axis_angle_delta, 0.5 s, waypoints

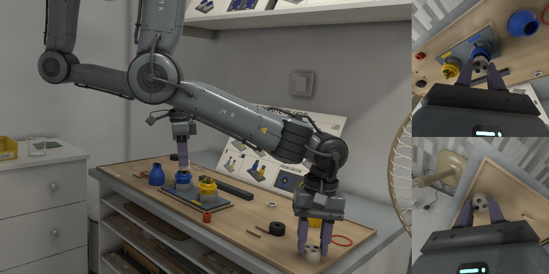R 249 -462 38, 0 0 -100, -64 77 0, 35. L 268 -3 115, 10 -8 -99, 63 78 0, 35. Base. Camera -390 -792 398, 67 71 -20, 73 -68 6

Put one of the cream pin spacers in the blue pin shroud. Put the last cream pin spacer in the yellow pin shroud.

right position: 0.0 0.0 0.0; gripper: 2.5
left position: -0.2 0.1 -1.2; rotation: 0.68 0.74 -0.03 0.9; gripper: 2.4
